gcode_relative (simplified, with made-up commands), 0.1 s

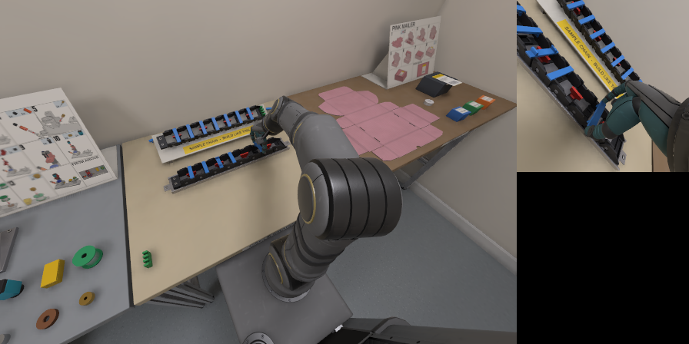R 436 -100 918, -1 0 -100, 99 12 -1, 34, tips 13 8 104, 12 72 105, 6 38 53. Base. Head -27 52. Camera 6 124 1375, 55 -29 -78, -46 -89 0

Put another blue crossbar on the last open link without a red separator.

G91 G1 X2.4 Y0.8 Z0.0 A-0.1 B-0.1 C-0.7 S18.8
